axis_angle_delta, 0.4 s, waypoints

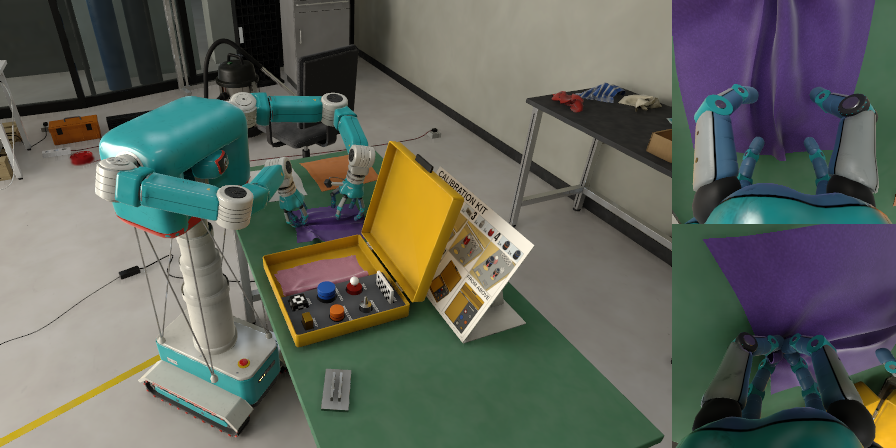R 337 153 15, 23 16 -96, 96 -21 19, 3, tips 0 -9 120, 4 0 118, 0 8 120, -11 0 121. L 454 252 36, -23 -10 -97, -97 4 22, 75, tips 0 45 123, 44 0 123, 0 -44 123, -45 0 123. Base. Camera 1100 -1032 952, -39 73 -56, 89 46 -1

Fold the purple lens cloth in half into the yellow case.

right position: 0.0 0.0 -0.1; rotation: -0.59 0.65 0.49 0.1; gripper: 0.0; thumb: 0.0 1.1 -0.6; index: -1.1 0.0 -0.7; middle: 0.0 -1.6 -1.1; ring: 2.0 0.0 -1.2
left position: 0.7 -0.7 -1.3; rotation: 0.31 -0.92 -0.24 0.1; gripper: 7.6; thumb: 0.0 0.0 0.0; index: 0.0 0.0 0.0; middle: 0.0 -0.1 0.0; ring: 0.0 0.0 0.0
base: 0.0 0.0 0.0
